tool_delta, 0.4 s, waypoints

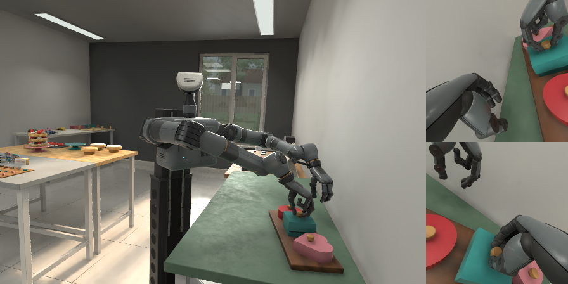R 357 382 936, 0 100 1, 96 0 -29, 15, tips 16 31 123, 25 62 125, 6 64 125, -14 43 57. L 499 369 1087, 1 100 0, -40 1 92, 32, tips 17 -22 123, 26 -71 124, 6 -71 125, -13 -40 66. Base. Camera 481, 1 13 99, 100 -5 0

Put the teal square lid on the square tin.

R500499524500500499485t502511497i499493498m500494498r500500500 L500501500500500502499t500500500i500500500m500501500r500500500 B500500500
